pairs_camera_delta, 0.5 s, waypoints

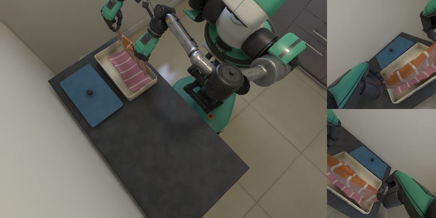R -221 -379 923, -1 34 94, -74 63 -23, 0, tips 16 40 122, 16 55 124, 6 45 63, -10 43 56, -22 42 51. L -88 -232 871, 0 34 94, 80 -56 20, 0, tips 16 -41 122, 17 -56 124, 7 -45 63, -10 -43 56, -22 -42 51. Base. Camera 936, 1 -34 -94

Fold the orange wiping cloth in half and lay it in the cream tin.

R: position x=+0 y=+0 z=+0 thumb thumb_x=+0 thumb_y=+5 thumb_z=-2 index index_x=+1 index_y=-4 index_z=-2 middle middle_x=+0 middle_y=-1 middle_z=+1 ring ring_x=+0 ring_y=-1 ring_z=+0 little little_x=+1 little_y=-1 little_z=+1 | L: position x=+0 y=+0 z=+0 thumb thumb_x=+0 thumb_y=-3 thumb_z=-1 index index_x=+1 index_y=+5 index_z=-2 middle middle_x=+0 middle_y=+0 middle_z=+0 ring ring_x=+0 ring_y=+1 ring_z=+0 little little_x=+1 little_y=+1 little_z=+0 | base forward=+0 left=+0 turn_left=+0.0
